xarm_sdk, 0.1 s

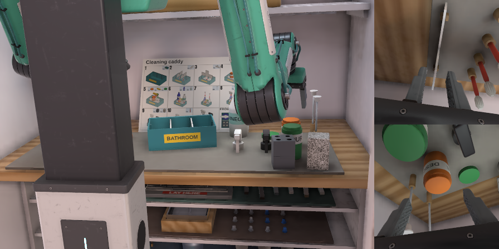R 501 -410 961, 40 -15 -90, 32 95 -1, 80. L 657 289 960, 1 33 -94, -100 5 0, 30. Base. Camera -858 -316 1287, 95 16 -28, 15 -99 -5
right.set_servo_cartesian([500.7, -410.3, 961.1, -179.2, 25.3, 161.6])
right.set_gripper_position(618)
left.set_servo_cartesian([657.1, 288.7, 959.8, 179.7, 19.5, -93.1])
left.set_gripper_position(232)
base.move(0.0, 0.0, 0.0)

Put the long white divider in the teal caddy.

right.set_servo_cartesian([500.7, -410.5, 961.0, -179.3, 25.3, 161.6])
left.set_servo_cartesian([659.4, 304.3, 959.7, 179.9, 20.2, -90.2])
base.move(0.1, 0.0, 0.0)
